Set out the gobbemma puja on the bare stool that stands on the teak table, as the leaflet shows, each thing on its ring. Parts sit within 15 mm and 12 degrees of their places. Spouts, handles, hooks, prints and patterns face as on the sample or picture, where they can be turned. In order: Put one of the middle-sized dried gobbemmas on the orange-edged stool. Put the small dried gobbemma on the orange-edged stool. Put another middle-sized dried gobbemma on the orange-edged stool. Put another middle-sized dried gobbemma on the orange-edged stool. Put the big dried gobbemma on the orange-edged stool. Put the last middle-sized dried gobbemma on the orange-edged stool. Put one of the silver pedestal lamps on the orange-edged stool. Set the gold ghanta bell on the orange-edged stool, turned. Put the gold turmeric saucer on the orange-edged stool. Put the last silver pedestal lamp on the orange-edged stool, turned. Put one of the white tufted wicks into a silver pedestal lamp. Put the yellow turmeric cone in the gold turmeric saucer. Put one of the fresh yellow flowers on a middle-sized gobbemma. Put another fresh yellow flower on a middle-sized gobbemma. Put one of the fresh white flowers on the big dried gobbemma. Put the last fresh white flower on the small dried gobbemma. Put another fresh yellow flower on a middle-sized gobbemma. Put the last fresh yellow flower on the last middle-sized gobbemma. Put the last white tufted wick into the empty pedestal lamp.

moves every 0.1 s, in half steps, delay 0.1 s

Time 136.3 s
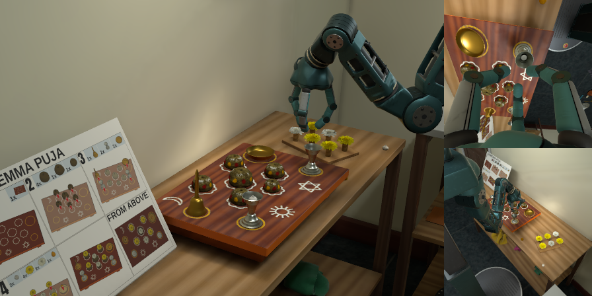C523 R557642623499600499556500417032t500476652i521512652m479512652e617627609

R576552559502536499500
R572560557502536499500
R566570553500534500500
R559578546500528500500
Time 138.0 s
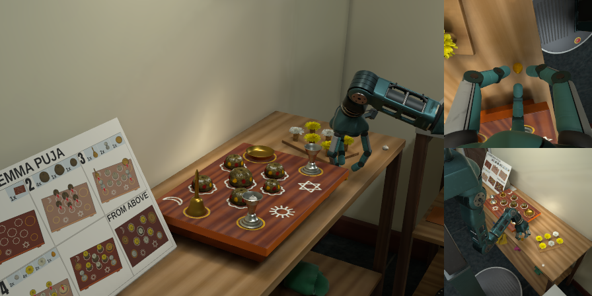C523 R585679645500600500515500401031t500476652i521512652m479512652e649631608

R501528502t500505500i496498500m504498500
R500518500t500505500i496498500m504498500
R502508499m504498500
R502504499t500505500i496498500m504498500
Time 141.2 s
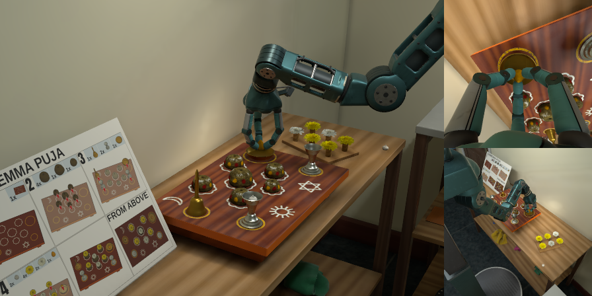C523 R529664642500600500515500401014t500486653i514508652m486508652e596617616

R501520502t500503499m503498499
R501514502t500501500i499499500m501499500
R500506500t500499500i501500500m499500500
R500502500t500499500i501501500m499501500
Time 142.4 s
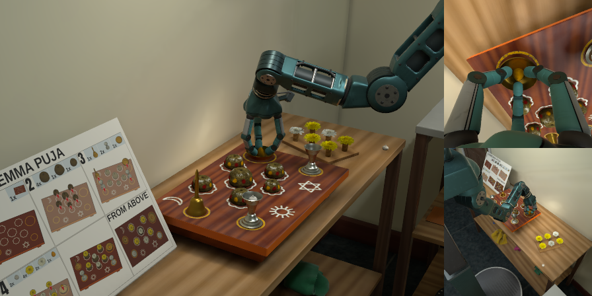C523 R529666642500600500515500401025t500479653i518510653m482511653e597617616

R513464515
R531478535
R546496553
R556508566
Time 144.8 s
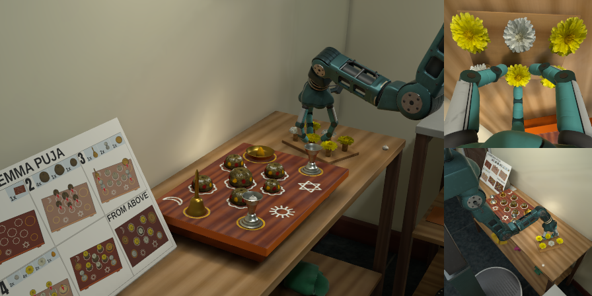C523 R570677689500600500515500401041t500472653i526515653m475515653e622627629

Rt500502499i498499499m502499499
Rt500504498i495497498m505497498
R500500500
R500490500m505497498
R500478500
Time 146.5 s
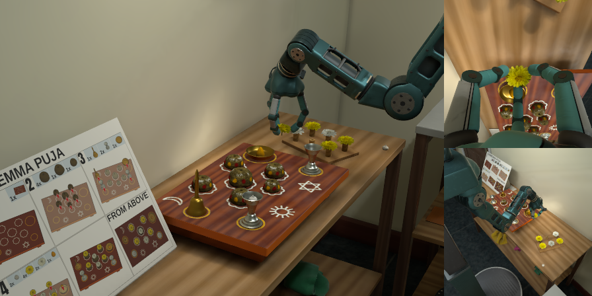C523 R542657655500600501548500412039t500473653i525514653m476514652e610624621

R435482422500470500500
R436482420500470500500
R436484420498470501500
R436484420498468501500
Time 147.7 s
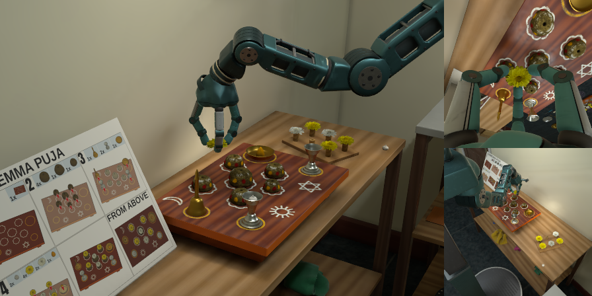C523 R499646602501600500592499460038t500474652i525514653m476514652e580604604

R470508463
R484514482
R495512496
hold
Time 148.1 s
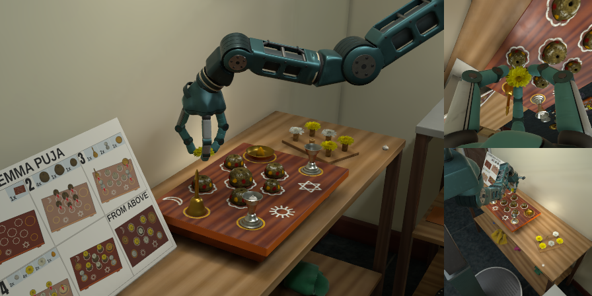C523 R493648595500600500593500463038t500474652i525514653m476514652e575596599

Ri495497498m504499499
hold
R500502500
R500510500
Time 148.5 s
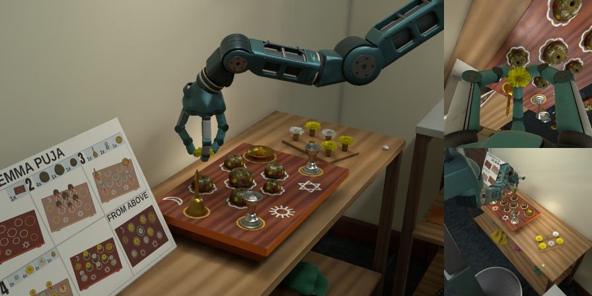C523 R493649595500600500593500463038t500474652i524514652m476514652e575596599

R498522501
R500536503
R500544503
R500540500
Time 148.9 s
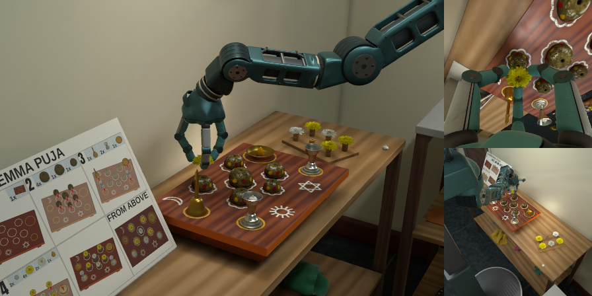C523 R493655596500600500593500463038t500474652i524514652m476514652e575596599

R500528500
R500520500
R500518500t500502499i497498498m503499499
R500512500t500501500i499499500m501500500
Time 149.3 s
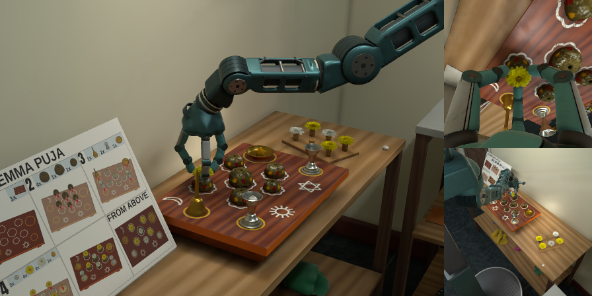C523 R493661596500600500593500463038t500474652i524514652m476514652e574596599

R500506500t500499500i501500500m499500500
Rt500499500i501501500m499501500
Rt500498500i502501500m498501500
Rt500497500i502501500m498501500
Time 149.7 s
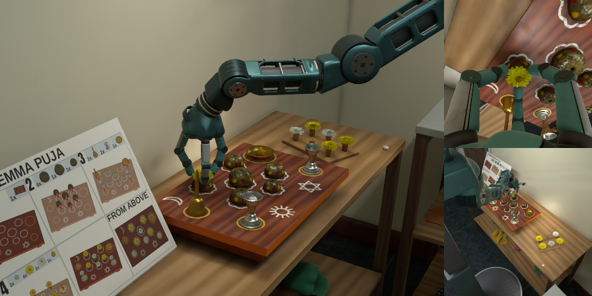C523 R493662596500600500593500463041t500472653i525515652m475514653e574595599

Rt500496500i503502500m497502500
Rt500496500i502501500
R500496500
R500486500
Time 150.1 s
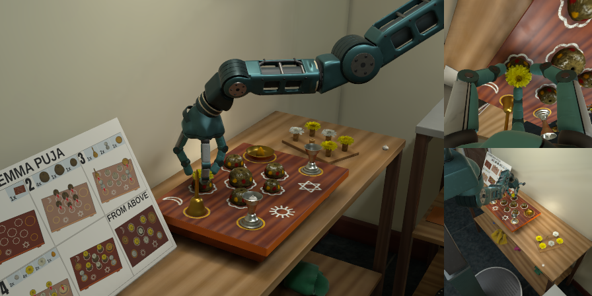C523 R493662596500600500593500463048t500468653i528516652m472516653e574595599

R502472503
R510458513
R521456529500502500500t500498500i502501500m498501500
R538468554500504500500
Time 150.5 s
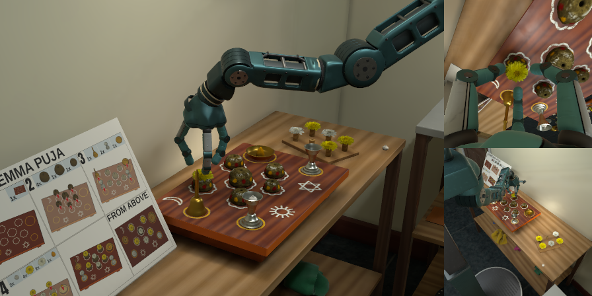C523 R494655597499600500593501463049t500467653i528516652m472516653e576598600

R550488575500508497500
R557502584500514497500
R560510588500518500500
R560512588500520500500
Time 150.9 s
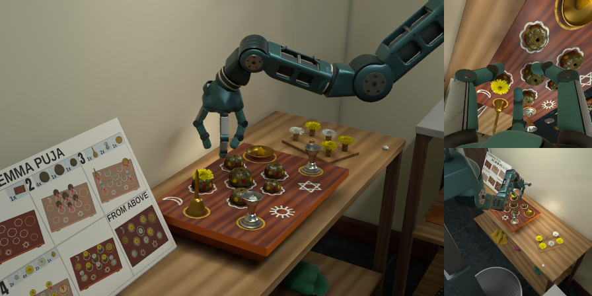C523 R507653616499600500589501454053t500465653i530517652m470517653e587611609

R560512588500522497500
R560512588500522497500
R560514588500522500500
R560512588500522500500
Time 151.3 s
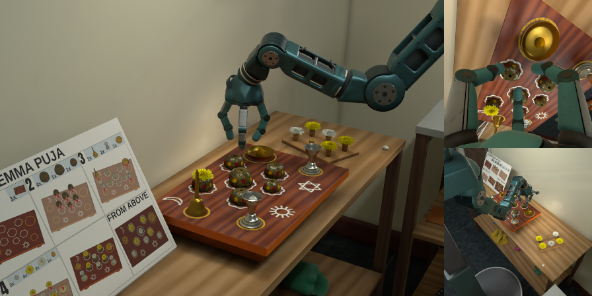C523 R519655633500600500581500441053t500465653i530517652m470517653e595616615

R560512588502522499500
R559512586502522499500
R559512586502524499500
R560512588500524500500
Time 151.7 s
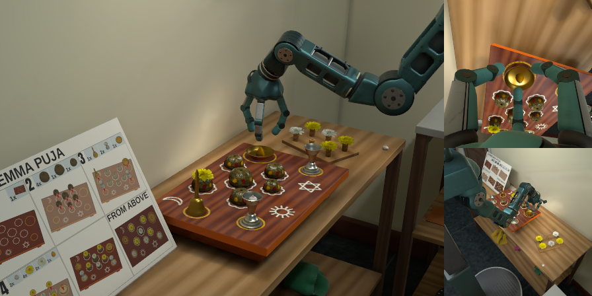C523 R532658652500600500570500428053t500465653i530517652m470517653e603621621

R560512588500522500500
R560512588502522499500
R560512588502522499500
R559512586502522499500
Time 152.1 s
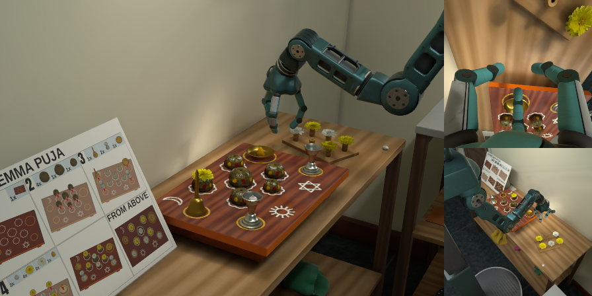C523 R545661672500600500556500417053t500465653i530517652m470517653e610623627

R560512588502522499500
R560512588500522500500
R560512588500522500500
R559512586502520499500
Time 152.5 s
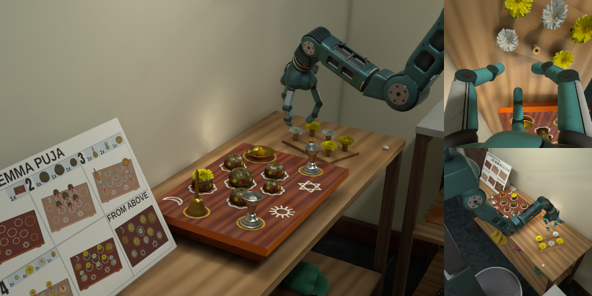C523 R558664691500600499541500409053t500465653i530517652m470517653e614623633

R556512583502514499500
R553516575502510499500
R542520561
R525522537
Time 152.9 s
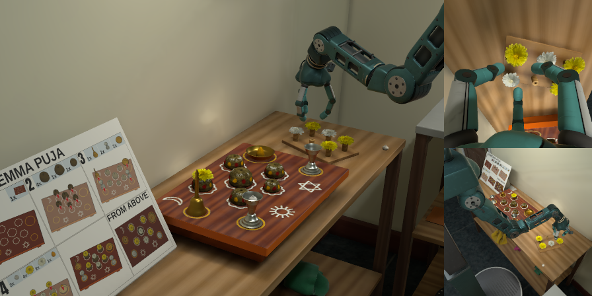C523 R571667709500600500532499405053t500465653i530517652m470517653e617621641

R512520516
hold
hold
hold
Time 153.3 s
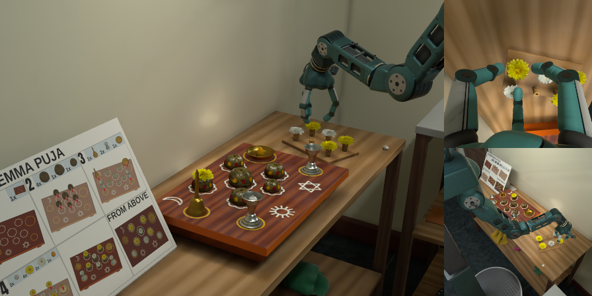C523 R573670712500600500532500405053t500465653i530517652m470517653e618621643

hold
R498514501
R498526501t500504500i498499500m503498500
R500530500t500506500i496498500m505497500
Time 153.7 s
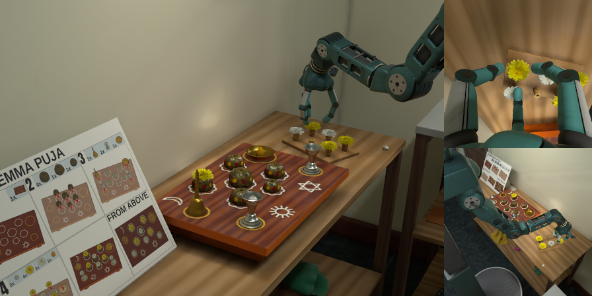C523 R573672712500600500532500405053t500465653i530517652m470517653e618621643

R500526500t500506500i496498500
R502516499t500506500i496498500m505497500
Rt500506500i496498500m505497500
R500500500t500506500i496498500m505497500
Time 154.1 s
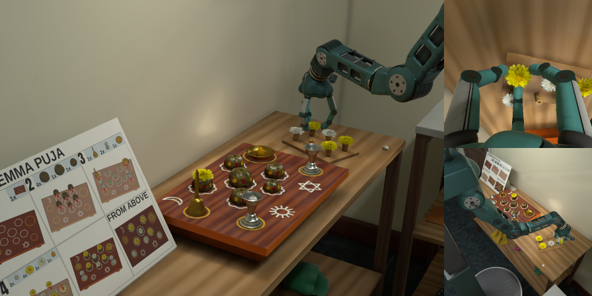C523 R573677712500600500532500405041t500473653i526515652m475514653e618621643

Rt500502499i498499499m503499499
R500498500t500504498i495497498m505497497
R500490500
R500478500
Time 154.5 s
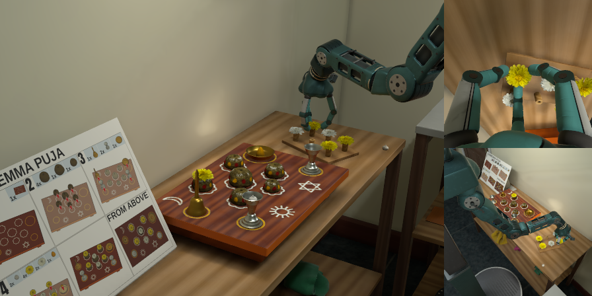C523 R573676712500600500532500405038t500474653i525514652m476514652e618621643

R495464494
R488456484
R470460460
R454468434
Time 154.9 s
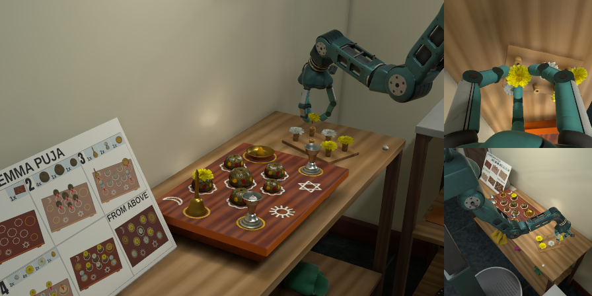C523 R570667708500600500532500405038t500474653i525514652m476514652e617621641

R443474420
R439476414
R437476412
R437476412
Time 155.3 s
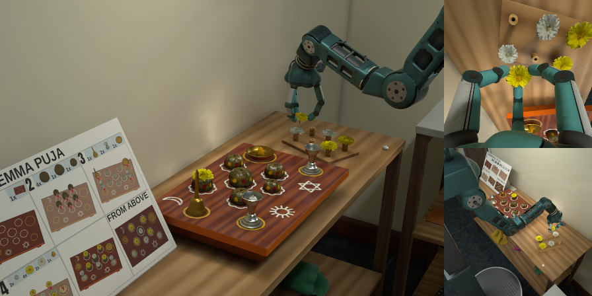C523 R558662692500600501532501405038t500474653i525514652m477513652e614622635

R437476412498500501500
R437478412
R436478413
R436476413
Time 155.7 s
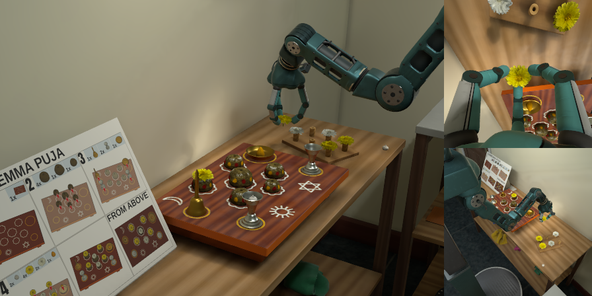C523 R545657672500600500532500405038t500474653i525514652m477513652e607621629

R439476414m503498500
R439476414
R437478412
R437478412
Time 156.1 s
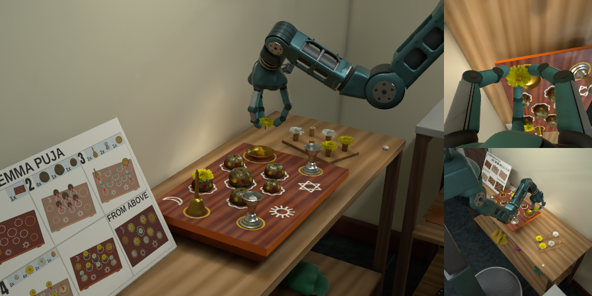C523 R531652653500600500532500405038t500474653i524514652m476514653e598618622

R437476412
R439476414
R445482422
R453490433
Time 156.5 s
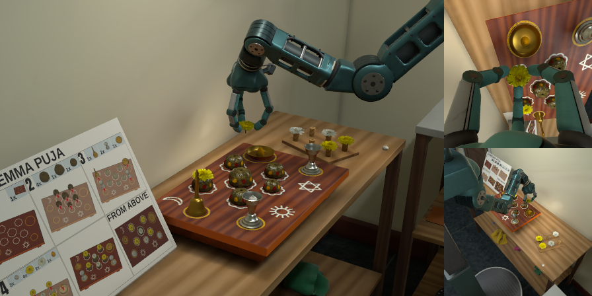C523 R517647634500600500532500405038t500474653i524514652m476514653e587610614

R470504455
R483514477
R495512494m505498498
hold
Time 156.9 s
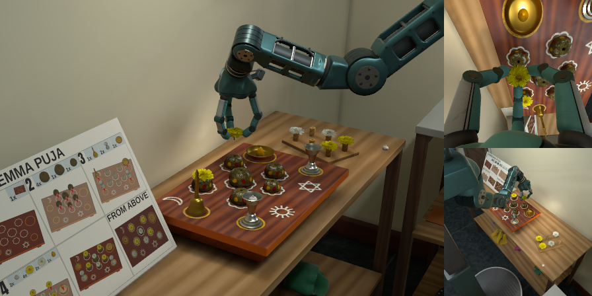C523 R511648625500600500532500405037t500474652i524514652m476514653e581605609

hold
hold
R500510500
R501522502
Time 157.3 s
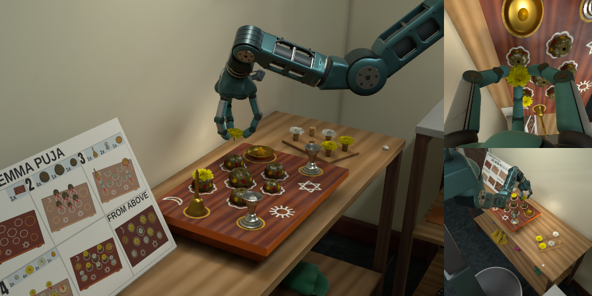C523 R511649625500600500532500405037t500474653i524514652m477513652e581605609

R504536502
R504546502
R501542502
R500528500
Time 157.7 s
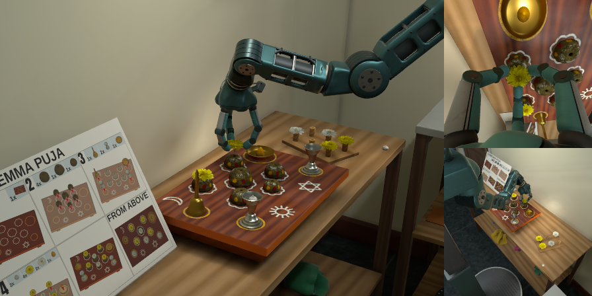C523 R512657626500600500532500405037t500474653i524514652m477513652e583607609

R500520500
R500518500t500502499i497499499m503499499
R500512500t500501500i499500500m501500500
R500506500t500499500i501500500m499500500
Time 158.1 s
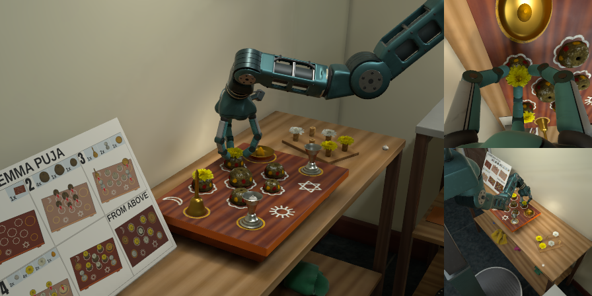C523 R512662626500600500532500405038t500474653i524514652m477514653e583607609

Rt500499500i501501500m499501500
Rt500498500i502501500m498501500
Rt500497500i502501500m498501500
Rt500495500i504502500m496502500
Ri502501500
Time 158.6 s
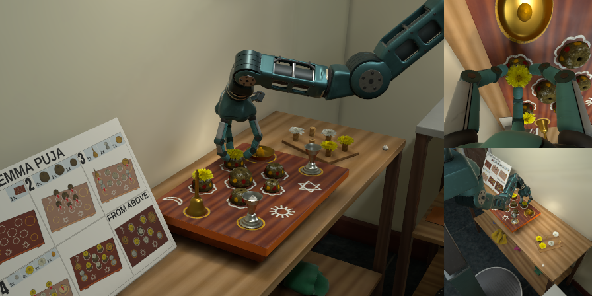C523 R512662626500600500532500405044t500471653i527516653m474515653e583607609

hold
R500496500
R500484500
R502470503
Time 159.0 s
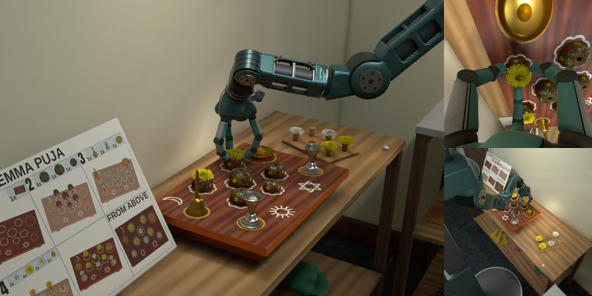C523 R512661626500600500532500405049t500468653i529516653m471517653e583607609

R508460511
R517460527
R531474552
R545492571
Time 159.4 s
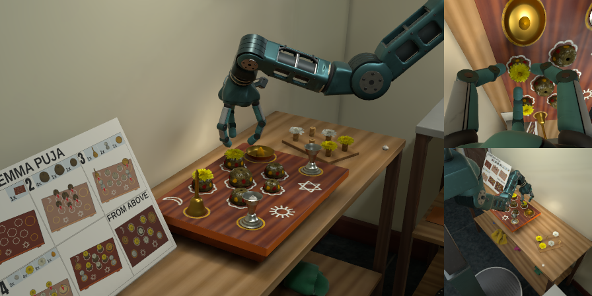C523 R516653632500600500532500405049t500468653i529516653m471517653e586609612

R552506584
R554516587
R554518587
R553518585
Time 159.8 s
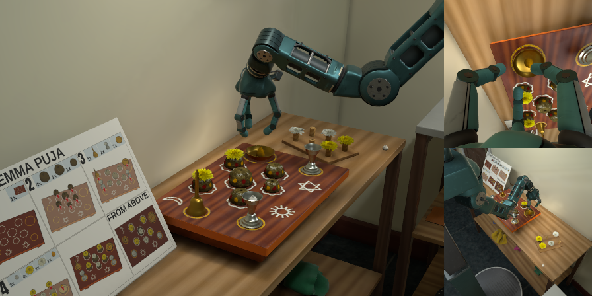C523 R527655650500600500532500405049t500468653i529516653m471517653e595616620

R554520587
R554520587
R554518587
R554518587
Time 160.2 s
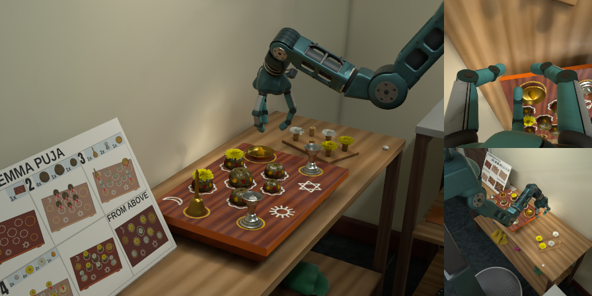C523 R539660670500600500532500405049t500468653i529516653m471517653e603620628

R554520587
R553518588
R554518587
R552520584
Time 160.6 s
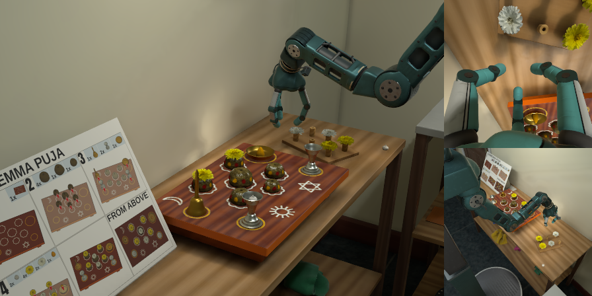C523 R550663687500600500532500405049t500468653i529516653m471517653e608620633

R547522574
R537524560
R521524535
R508520514
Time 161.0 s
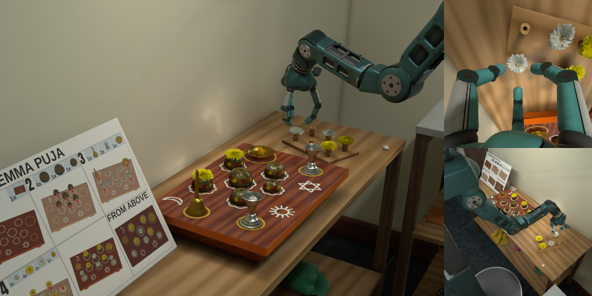C523 R559669702500600499532500405049t500468653i529516653m471517653e612620640

hold
hold
hold
R500500500
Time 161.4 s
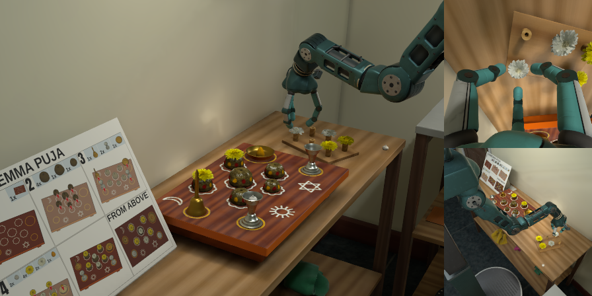C523 R560670702500600500532500405049t500468653i529516653m471517653e612620640

R500506500
R502518499
R502526499t500505500i496498500m504497500
R503528500t500506500i495497500m505497500
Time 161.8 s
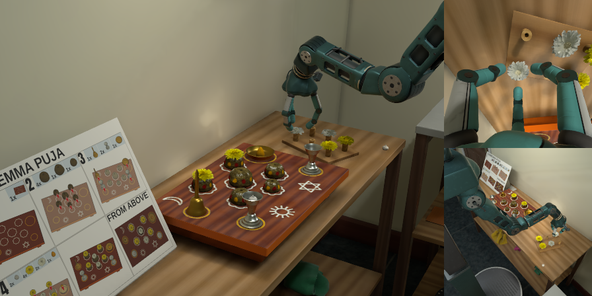C523 R560673702500600500532500405049t500468653i528516653m471517653e613620640

R503522500t500506500m505497500
R500512500t500506500i495497500m505497500
Rt500506500i495497500m505497500
Rt500501500i499499500m501499500
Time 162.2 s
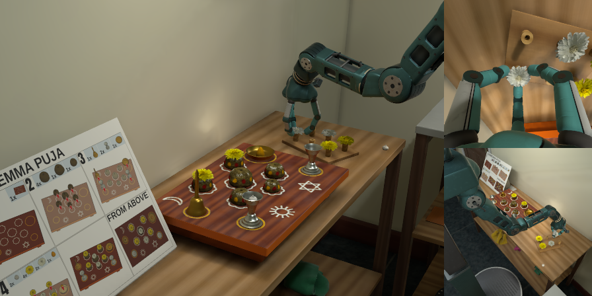C523 R560677702500600500532500405036t500475653i523513653m477513653e613620640

Rt500504498i495497498m505497498
R500498500m505497497
R500488500
R498478497
R495472486
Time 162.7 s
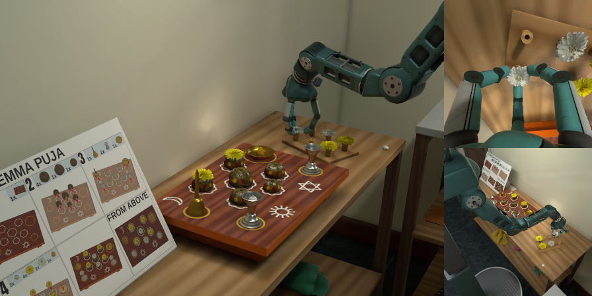C523 R560675702500600500532500405035t500476653i523513653m478513652e613620640

R489472471
R478476449
R468478429
R461476417500498500500
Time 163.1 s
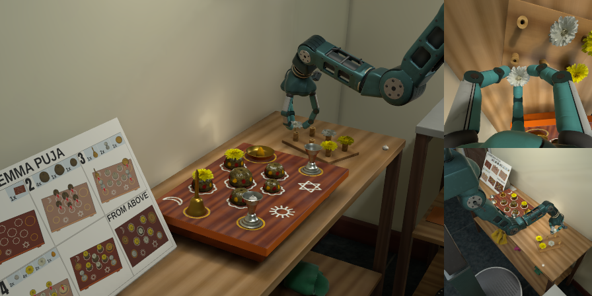C523 R557670696500600500532500405034t500476653i523513653m478513652e612621636

R458474409
R459474408499498498500
R459474408499496498500
R458476409
